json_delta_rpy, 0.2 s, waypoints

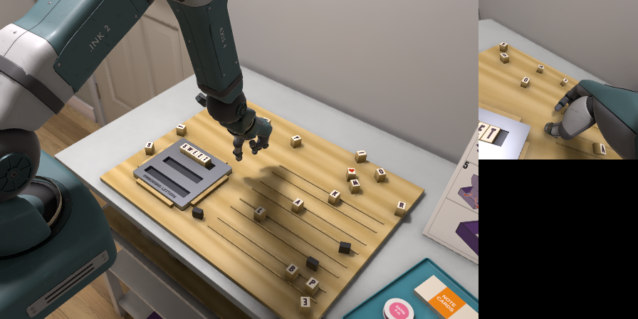R 582 66 885, -7 21 -98, 97 -21 -11, 18, tips 15 24 125, 15 70 125, 7 44 74. Base. Camera -41 -484 1627, 54 50 -68, 67 -74 -1

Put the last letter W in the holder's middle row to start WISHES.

{"arm": {"position": {"x": 60.1, "y": -113.3, "z": -1.2}, "rotation": {"roll": 2.0, "pitch": 0.9, "yaw": -15.3}, "grip": 0.19, "thumb": {"thumb_x": -0.1, "thumb_y": 0.1, "thumb_z": 0.0}, "index": {"index_x": -0.1, "index_y": 0.5, "index_z": 0.9}, "middle": {"middle_x": 0.0, "middle_y": 0.0, "middle_z": 0.1}}}
